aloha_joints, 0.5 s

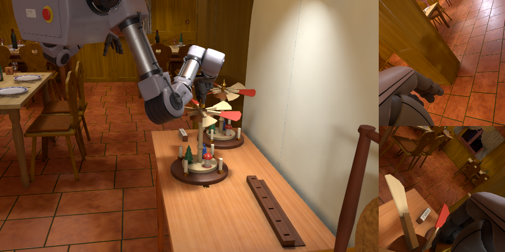R joints -7 29 127 51 -74 -36, 425 -267 1145, 19 2 -98, 58 81 13, 8, tips 14 35 123, 21 57 125, 5 58 125, -12 43 56, -28 40 51. L joints 29 27 96 27 -88 3, 593 425 1247, 0 0 -100, -100 0 0, 96, tips 15 12 123, 26 -105 124, 5 -106 125, -16 -106 122, -40 -102 103. Torso joints 797. Base. Camera -697 -978 1526, 77 53 -35, 57 -82 3
[0.510, 0.469, 1.679, 0.464, -1.531, 0.048, 1.00, 0.015, 0.012, 0.123, 0.026, -0.105, 0.124, 0.005, -0.106, 0.125, -0.016, -0.106, 0.122, -0.040, -0.102, 0.103, -0.125, 0.501, 2.217, 0.889, -1.298, -0.637, 0.08, 0.014, 0.035, 0.123, 0.021, 0.057, 0.125, 0.005, 0.058, 0.125, -0.012, 0.043, 0.056, -0.028, 0.040, 0.051, 0.797, 0.000, 0.000, 0.000]

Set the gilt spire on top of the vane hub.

[0.510, 0.470, 1.679, 0.465, -1.531, 0.049, 1.00, 0.015, 0.012, 0.123, 0.026, -0.105, 0.124, 0.005, -0.106, 0.125, -0.016, -0.106, 0.122, -0.040, -0.102, 0.103, -0.137, 0.499, 2.211, 0.882, -1.283, -0.653, 0.00, 0.017, 0.058, 0.114, 0.020, 0.044, 0.120, 0.005, 0.047, 0.119, -0.012, 0.043, 0.056, -0.027, 0.039, 0.051, 0.797, 0.000, 0.000, 0.000]
